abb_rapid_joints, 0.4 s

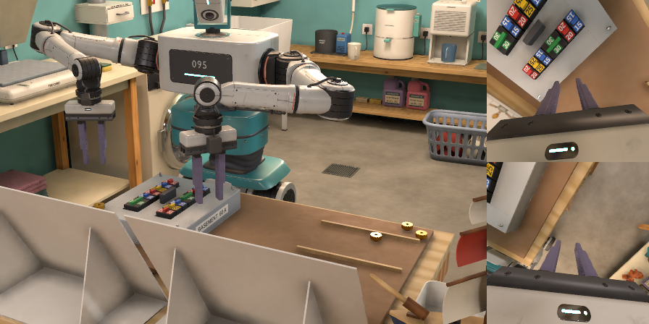R joints 114 58 -112 128 -81 81 -139, 353 -228 112, 0 1 -100, 44 -90 -1, 36. L joints 88 46 -83 106 -90 95 -66, 449 202 117, 1 0 -100, -81 59 -1, 42. Torso joints 345. Base. Camera 1746 979 749, -83 -44 -34, -46 89 -1
T_ROB_R: MoveAbsJ [113.6,58.0,-112.3,127.8,-81.2,80.8,-139.3], vmax, fine, tool0;
T_ROB_R: g_MoveTo 36.2;
T_ROB_L: MoveAbsJ [88.3,46.0,-83.0,106.0,-90.0,95.5,-66.3], vmax, fine, tool0;
T_ROB_L: g_MoveTo 41.7;
Set_torso [344.7];
Set_base [0.0,0.0,0.0];

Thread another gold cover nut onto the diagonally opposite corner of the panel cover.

T_ROB_R: MoveAbsJ [113.6,57.9,-112.3,127.8,-81.2,80.8,-139.2], vmax, fine, tool0;
T_ROB_L: MoveAbsJ [86.8,65.3,-81.2,115.0,-88.9,95.8,-39.8], vmax, fine, tool0;
